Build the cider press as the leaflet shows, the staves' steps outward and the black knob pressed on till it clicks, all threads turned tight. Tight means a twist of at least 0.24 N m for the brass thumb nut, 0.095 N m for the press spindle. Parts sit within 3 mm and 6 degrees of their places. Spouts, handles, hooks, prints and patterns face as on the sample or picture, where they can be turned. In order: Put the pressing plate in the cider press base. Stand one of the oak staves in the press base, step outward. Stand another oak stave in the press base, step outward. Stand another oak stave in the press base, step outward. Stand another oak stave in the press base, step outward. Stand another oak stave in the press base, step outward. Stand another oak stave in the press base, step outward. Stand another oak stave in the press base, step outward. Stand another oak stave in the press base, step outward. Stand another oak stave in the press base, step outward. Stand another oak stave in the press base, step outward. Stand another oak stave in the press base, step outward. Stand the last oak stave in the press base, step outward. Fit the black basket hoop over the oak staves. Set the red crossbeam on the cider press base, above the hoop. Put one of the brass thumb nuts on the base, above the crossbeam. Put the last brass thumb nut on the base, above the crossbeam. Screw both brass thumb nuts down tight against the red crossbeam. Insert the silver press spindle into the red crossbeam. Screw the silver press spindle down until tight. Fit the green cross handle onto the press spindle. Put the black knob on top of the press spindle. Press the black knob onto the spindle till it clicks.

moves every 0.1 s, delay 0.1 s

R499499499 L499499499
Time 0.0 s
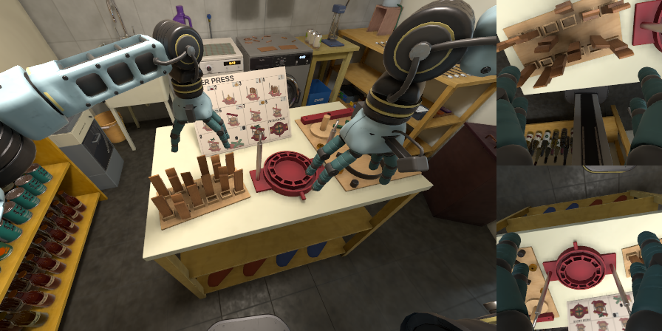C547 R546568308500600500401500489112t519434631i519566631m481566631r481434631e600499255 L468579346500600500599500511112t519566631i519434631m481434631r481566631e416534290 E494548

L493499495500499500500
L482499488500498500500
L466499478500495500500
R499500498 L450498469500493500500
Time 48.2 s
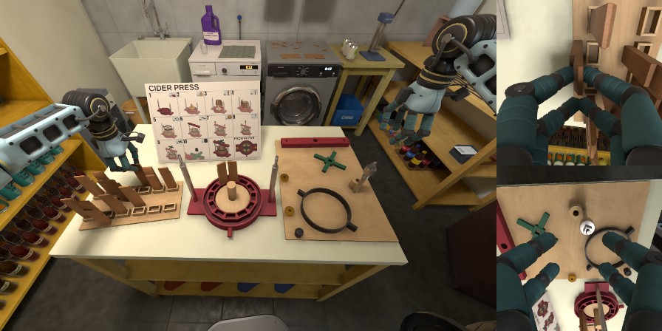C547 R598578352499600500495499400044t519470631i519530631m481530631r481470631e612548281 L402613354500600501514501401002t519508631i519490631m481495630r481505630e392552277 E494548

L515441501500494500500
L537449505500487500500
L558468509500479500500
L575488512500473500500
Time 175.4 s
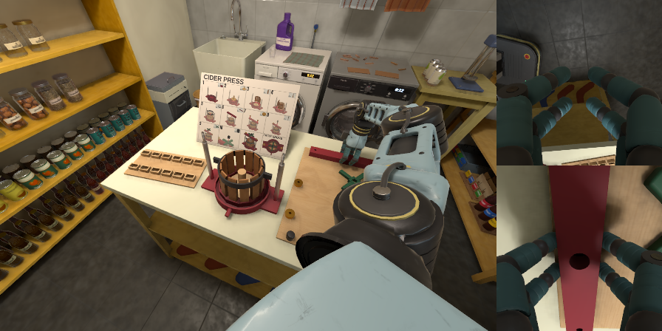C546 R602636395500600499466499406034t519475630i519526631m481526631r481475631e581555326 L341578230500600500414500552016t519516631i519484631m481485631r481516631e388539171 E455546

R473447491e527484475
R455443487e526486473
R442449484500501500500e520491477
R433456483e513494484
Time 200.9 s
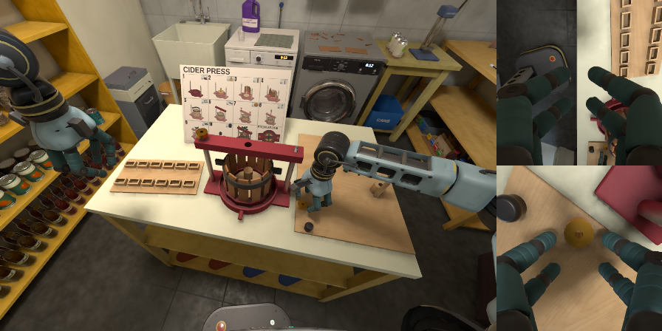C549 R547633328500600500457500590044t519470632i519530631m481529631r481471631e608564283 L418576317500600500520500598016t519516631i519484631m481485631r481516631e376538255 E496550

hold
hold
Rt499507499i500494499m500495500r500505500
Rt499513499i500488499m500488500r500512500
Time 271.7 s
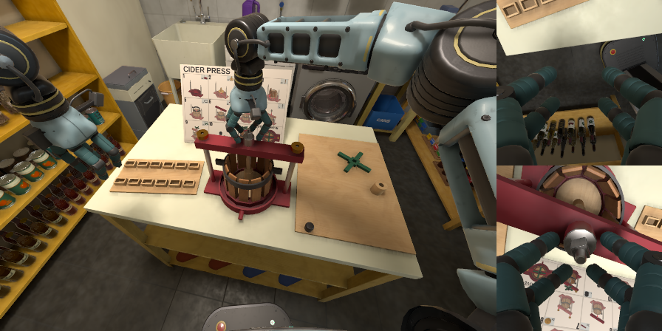C549 R498582349499600499404499470041t519472630i519529631m481518628r481482629e558520300 L418576317500600500594500466044t519530631i519470631m481471631r481529631e377541256 E496550

R493500492500423500500m500507502r500493502e495508503
R493500490500423500500t500501500
R496500489500423500500
R497499488500423501500
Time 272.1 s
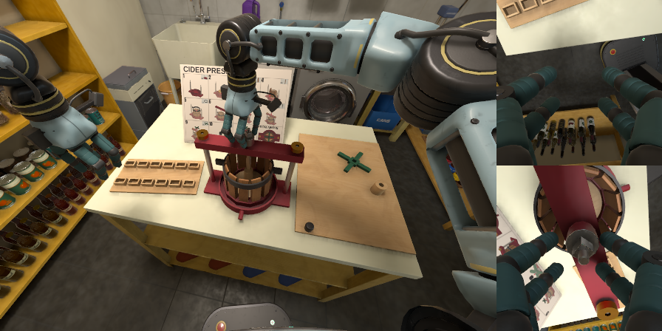C549 R495582347500600498461499408039t519472631i519528631m481526631r481474631e557522302 L418576317500600500594500466044t519530631i519470631m481471631r481529631e377541256 E496550

R501499487500423501500m500501500r500499500
R503500487500423500500
R506500488500423500500
R507499489500423500500
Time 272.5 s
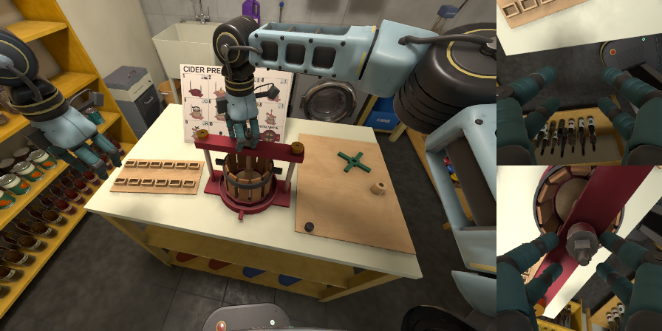C549 R495582343501600499546499411039t519473631i519528631m481527631r481473631e559525303 L418576317500600500594500466044t519530631i519470631m481471631r481529631e377541256 E496550

R509500491500423500500e512505501
R511499493500423500500
R512499495500423500500
R513499497500424500500
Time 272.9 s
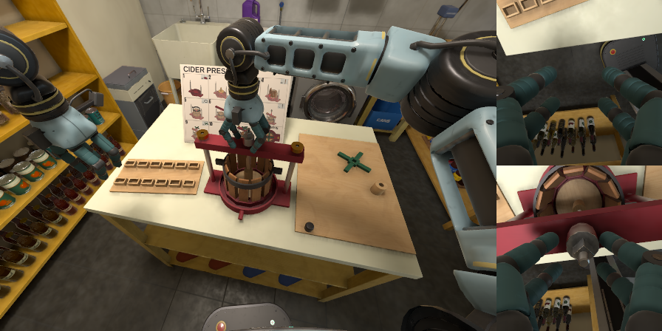C549 R497582341502600501598498479039t519473631i519528631m481527631r481473631e563526303 L418576317500600500594499466044t519530631i519470631m481471631r481529631e377541256 E496550

R513500500499424500500
R512500503499423500500
R511500505500423500500e508507501
R509500506500423500500
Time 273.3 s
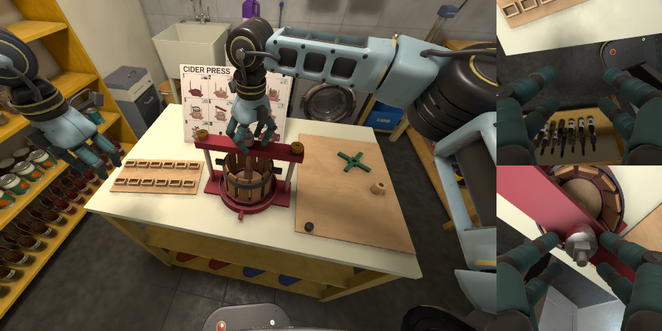C549 R501582341501600501579498561039t519473631i519528631m481527631r481473631e567529304 L418576317500600500594500466044t519530631i519470631m481471631r481529631e376541256 E496550

R508499508500423500500
R506499509500423500500
R503500510500423500500
R500500511500423500500
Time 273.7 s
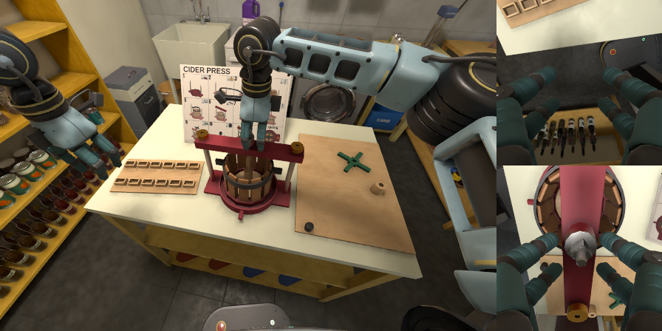C549 R503582344500600502504498600039t519473631i519528631m481527631r481473631e569532304 L418576317500600500594500466044t519530631i519470631m481471631r481529631e376541256 E496550

R499500509500435500500t500512500i500488500m500488500r500512500
R499499505500456500500
R501499500500490500500t500512500i500488500m500488500r500512500
R503500495500526500500t500504498i500492497m500494498r500506498e501495499
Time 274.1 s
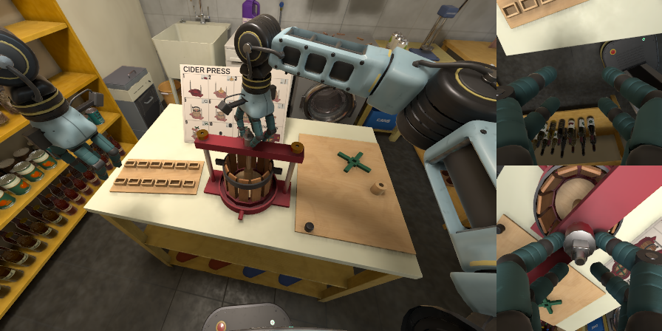C549 R503582347499600501441499580026t519479632i519522632m481518631r481482631e568534305 L418576317500600500594500466044t519530631i519470631m481471631r481529631e376541256 E496550

R503500491500553500500t500515493i500475488m500481490r500519490
R502501489501567500500t500524487i500461477m500469480r500531480
R500500488501572500500t500527486i500459475m500470479r500530479
R498499488500573500500t500530485i500458474m500475483r500525483
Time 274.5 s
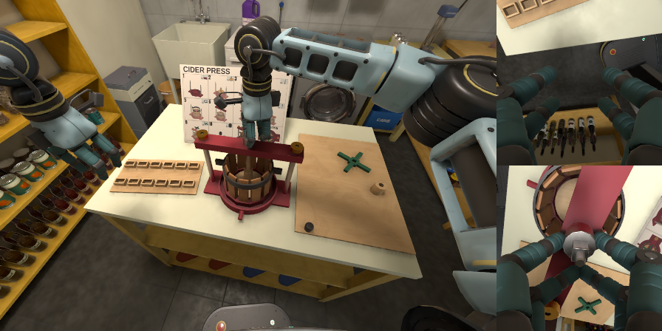C549 R503582345500600502491498600023t518481630i519520631m481505625r481495626e569533304 L418576317500600500594500466044t519530631i519470631m481471631r481529631e376541256 E496550

R496499489500574500500
R494499490500574500500t500529486i500457473
R492499492500574500500e491492499
R490499494500573501500e490489498
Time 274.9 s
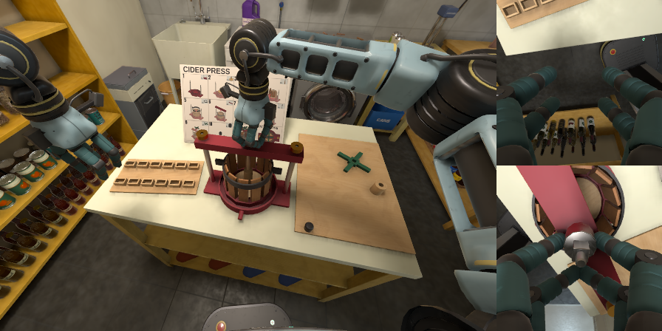C549 R502582342502600502568498573023t518481630i519520631m481505626r481495626e568531304 L418576317500600500594500466044t519530631i519470631m481471631r481529631e376541256 E496550

R489499496501573501500e488491499
R489499498501573500500e486494500
R489499501501573500500e485494500
R489499504500573500500e484494499
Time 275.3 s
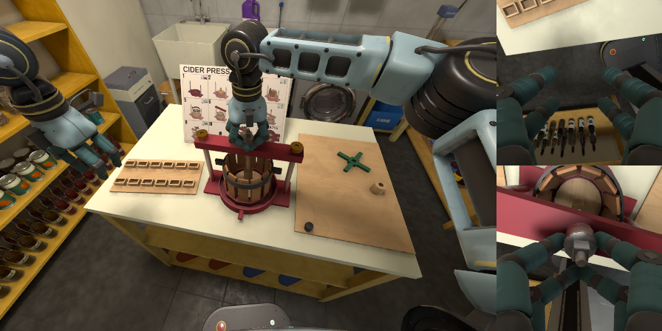C549 R498582341502600500600498499023t518481630i519521631m481505626r481495626e565528304 L418576317500600500594500466044t519530631i519470631m481471631r481529631e376541256 E496550

R490499506500573501500
R492499508501574501500
R494499509501574500500
R496499511501573500500
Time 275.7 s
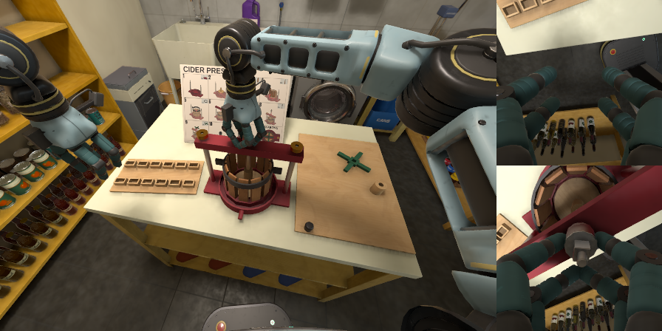C549 R495582342502600499567498425023t518482630i519521631m481505626r481495626e561526303 L418576317500600500594500466044t519530631i519470631m481471631r481529631e376541256 E496550

R498499511501573500500
R501499512501573500500
R503499511501573500500
R505499511501573500500e496493497
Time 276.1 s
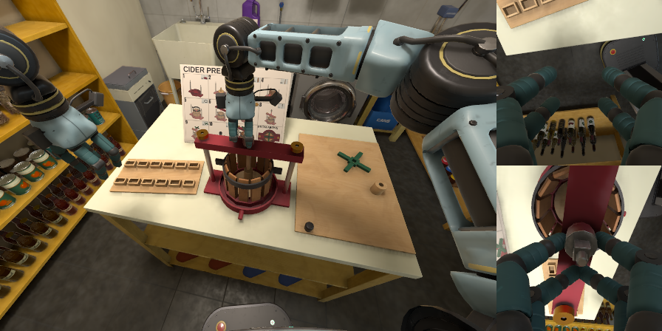C549 R495582346501600498490498401023t518482630i519521631m481505626r481495626e558525303 L418576317500600500594500466044t519530631i519470631m481471631r481529631e376541256 E496550

R507499509501573500500e498491496
R509499508501573500500e500490496
R511499506501574500500e503490496
R512499504500574500500e504489495
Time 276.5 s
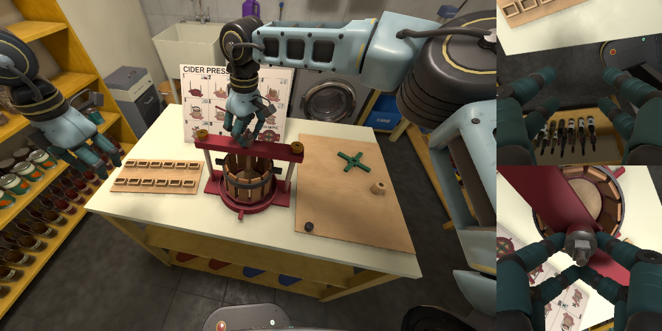C549 R497583349499600499420498440023t518482630i519521631m481505626r481495626e557522302 L418576317500600500594500466044t519530631i519470631m481471631r481529631e376541256 E496550

R511499501500566500500
R509499500500551500500
R507499499501538500500
R506499499500531500500
